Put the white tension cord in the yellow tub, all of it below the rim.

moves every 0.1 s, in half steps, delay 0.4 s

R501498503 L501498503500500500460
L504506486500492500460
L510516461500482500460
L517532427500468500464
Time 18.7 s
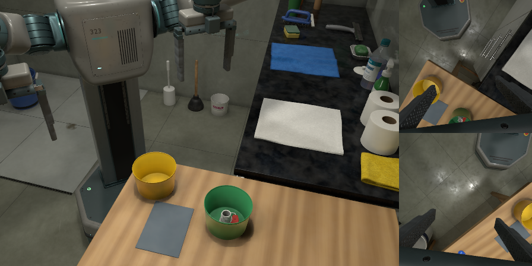C539 R403627386500600500590500544128e326574419 L503620454500600500590500544128e559566517

L525546398500454500500e476520438
L531556379498442499500e468522426
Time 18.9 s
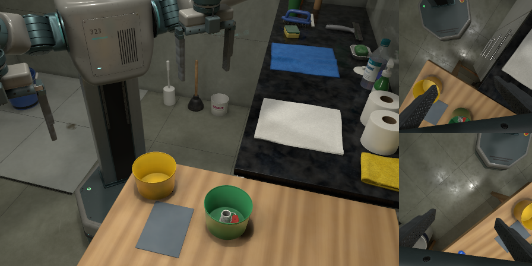C539 R403627386500600500590500544128e326574419 L503620454500600500590500544107e559566517

L533564369498436499500e462526419
L534566365498432499500e457532415
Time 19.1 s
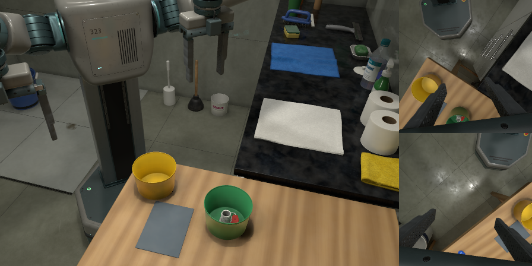C539 R403627386500600500590500544128e326574419 L504621451500600500588500548068e559566516

L534570365498428499500e451536410
L535572369496430498500
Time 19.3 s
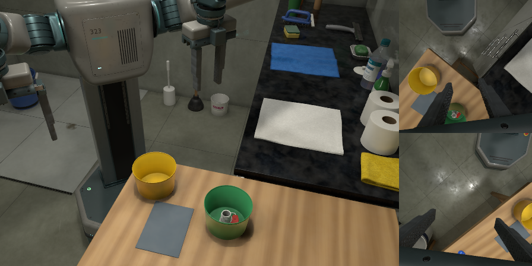C539 R403627386500600500590500544128e326574419 L506625443500600501581500559056e557568512

L533576373496432498500
L532580377496444498500
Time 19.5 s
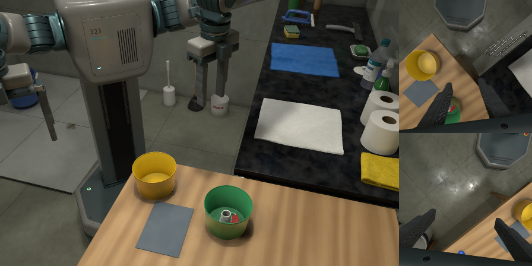C539 R403627386500600500590500544128e326574419 L508629433499600501570500571056e555569506

L532584377496458498500
L531592379498472499500
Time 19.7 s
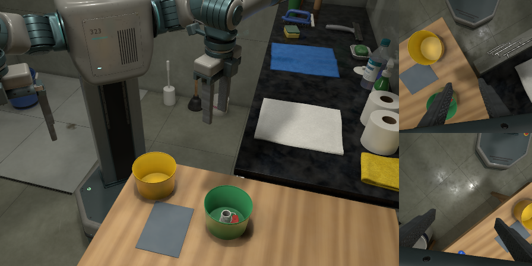C539 R403627386500600500590500544128e326574419 L510635423499600501555499583056e551571499

L529598382498478499500
L526598394496482498500
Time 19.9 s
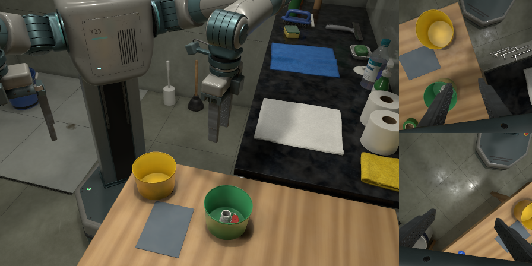C539 R403627386500600500590500544128e326574419 L513641413499600501540499592056e547575493

L523590414497484497500
L518568440497488497500
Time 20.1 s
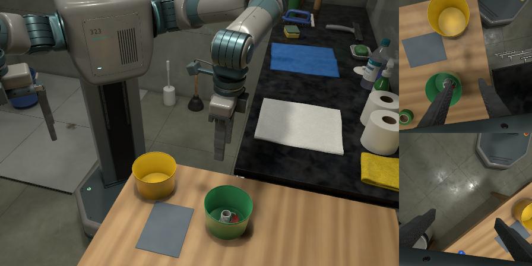C539 R403627386500600500590500544128e326574419 L515647403499600501529499596056e543579486

L511540468
L505518487
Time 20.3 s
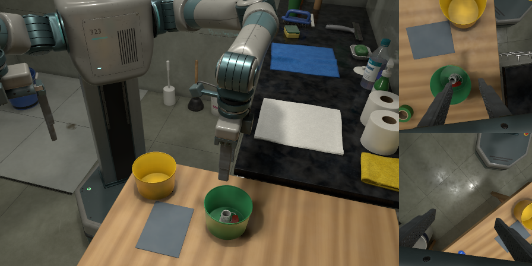C539 R403627386500600500590500544128e326574419 L517655394499600501524499597056e538585479

hold
hold
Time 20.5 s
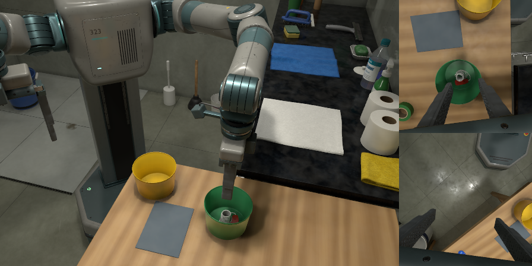C539 R403628386500600500590500544128e326574419 L519662387499600501520499598056e532592473

hold
hold
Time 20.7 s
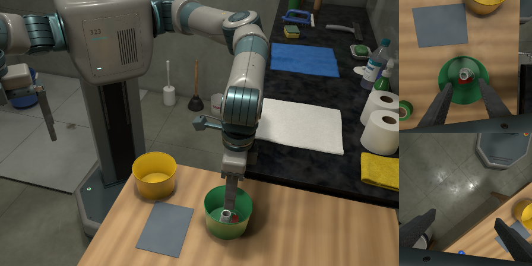C539 R403627386500600500590500544128e326574419 L520665384500600501518499598056e529595470

hold
hold
